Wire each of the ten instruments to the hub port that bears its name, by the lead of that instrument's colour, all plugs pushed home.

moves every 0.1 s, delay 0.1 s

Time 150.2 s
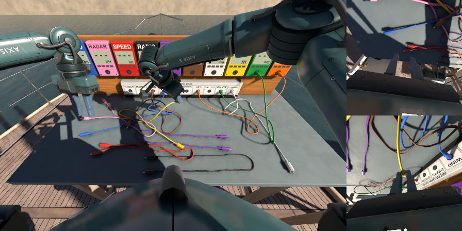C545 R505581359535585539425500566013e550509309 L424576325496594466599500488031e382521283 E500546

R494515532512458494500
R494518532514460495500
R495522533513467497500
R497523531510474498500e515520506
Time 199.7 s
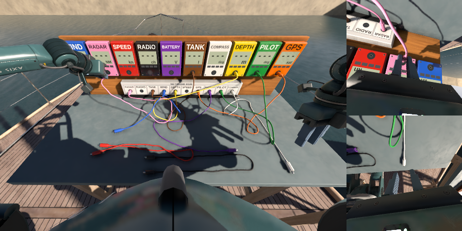C545 R598583298502596471600500508031e632531249 L421571382501571570400500501013e380521281 E500546

R504521484492517499500
R502513492493510500500
R501505498
hold
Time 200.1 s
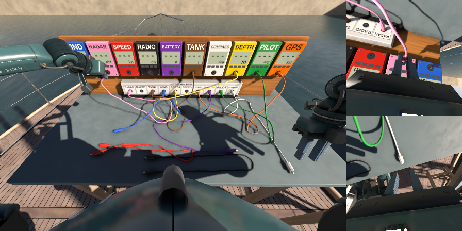C545 R599590294497593463600500490031e633533247 L421571382501571570400500501013e380521280 E500546

R500500500
hold
hold
hold
L500499500
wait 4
L499500503
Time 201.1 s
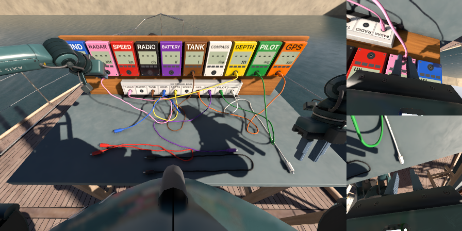C545 R599590294497593463600500491031e633533247 L421571382501571570400500501013e380521281 E500546

L499499507
L499500508
L500500507
L500500507
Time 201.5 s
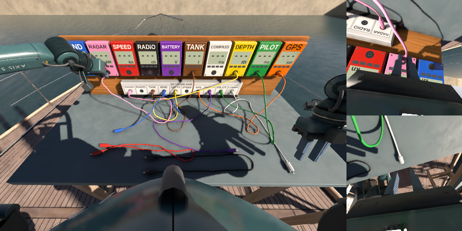C545 R599590294497593463600500491031e633533247 L420571385501571570400500501013e381521282 E500546

L500500508
L499500509
L500500508
L500500506
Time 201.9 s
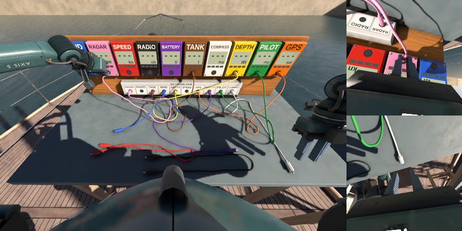C545 R599590294497593463600500491031e633533247 L420571388501572570400500501013e383521285 E500546

hold
L499500505
hold
hold
L499500507
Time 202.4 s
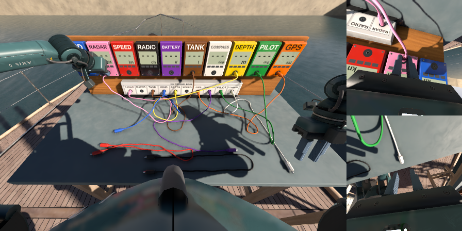C545 R599590294497593463600500491031e633533247 L420571388501572569400500501013e383521285 E500546

L499499510
L499499511
L499499513
hold
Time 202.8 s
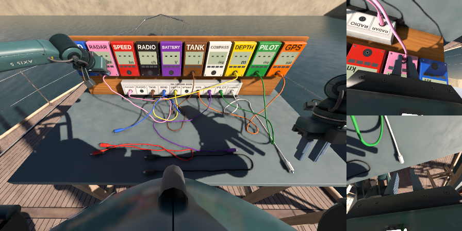C545 R599590294497593463600500491031e633533248 L420571389501573569400500501013e384521286 E500546

hold
L499498510
R500502502498500500500 Le504497504
R499511504492499501500
R498521506486497501500
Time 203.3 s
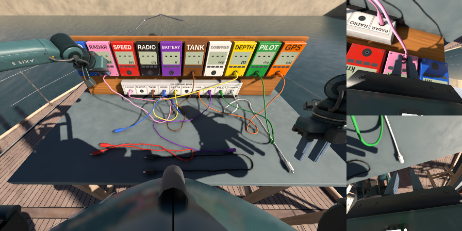C545 R599591295496591459600500491031e632532251 L420571390501573569400500501013e385520287 E500546

R498527507481497501500
R498528506480497501500
R498524504483498501500
R499519502487499501500 L499498509
